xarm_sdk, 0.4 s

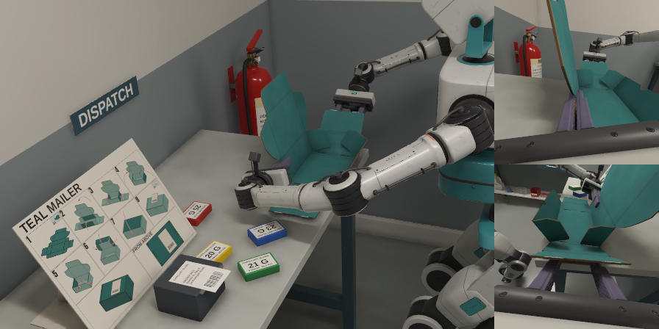R 486 -160 832, 5 86 -50, 100 -5 1, 62. L 564 115 859, 2 -99 -13, -97 -5 25, 3. Base. Camera -100 1562 1698, 43 -78 -47, -90 -44 -9
right.set_servo_cartesian([485.7, -159.7, 831.6, 179.0, -59.7, 88.1])
right.set_gripper_position(412)
left.set_servo_cartesian([563.6, 114.8, 859.4, 116.9, -73.8, -24.9])
left.set_gripper_position(18)
base.move(0.0, 0.0, 0.0)

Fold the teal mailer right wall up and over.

right.set_servo_cartesian([412.8, -122.8, 859.6, 162.3, -60.0, 95.2])
left.set_servo_cartesian([561.0, 114.1, 850.6, 141.8, -77.2, -47.1])
left.set_gripper_position(3)
